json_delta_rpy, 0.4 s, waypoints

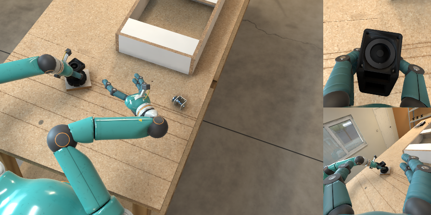R 505 -56 338, 61 79 -8, 72 -59 -37, 110, tips 0 -64 146, 12 63 147, -12 62 147. L 664 237 72, 59 -11 -80, -18 -98 -1, 38, tips 0 33 145, 12 -22 146, -12 -23 147. Camera -392 -455 1569, 56 15 -81, 35 -93 7

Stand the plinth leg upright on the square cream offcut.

{"right": {"position": {"x": -0.1, "y": -0.1, "z": -0.1}, "grip": 0.88, "thumb": {"thumb_x": 0.0, "thumb_y": -0.8, "thumb_z": -0.2}, "index": {"index_x": 0.0, "index_y": 0.7, "index_z": 0.2}, "middle": {"middle_x": 0.0, "middle_y": 0.4, "middle_z": -0.1}}, "left": {"position": {"x": -0.6, "y": 0.1, "z": -10.0}, "grip": 0.19, "thumb": {"thumb_x": 0.0, "thumb_y": -29.5, "thumb_z": -10.0}, "index": {"index_x": 0.0, "index_y": 24.7, "index_z": -9.6}, "middle": {"middle_x": 0.0, "middle_y": 26.7, "middle_z": -11.0}}}
